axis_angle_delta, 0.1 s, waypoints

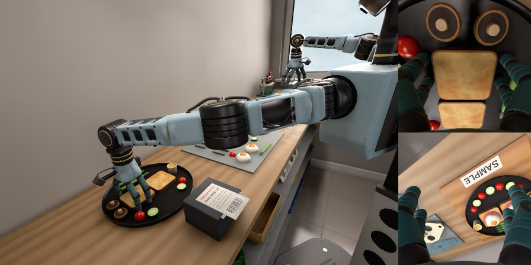R 564 -215 219, 0 0 -100, 0 100 0, 112, tips 19 -66 131, 19 66 131, -19 66 131, -19 -66 131. L 244 738 18, 0 1 -100, 85 52 0, 91, tips 19 53 131, 19 -53 132, -19 -53 132, -19 53 132. Base. Camera -271 673 418, 87 -30 -39, -35 -93 -8

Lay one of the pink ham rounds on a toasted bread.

right position: 0.0 0.0 0.0; rotation: 0.69 -0.72 -0.01 0.1
left gripper: 9.3; thumb: 0.0 0.1 0.0; index: 0.0 -0.2 0.0; middle: 0.0 -0.1 0.0; ring: 0.0 0.3 0.0
base: 0.0 0.0 0.0
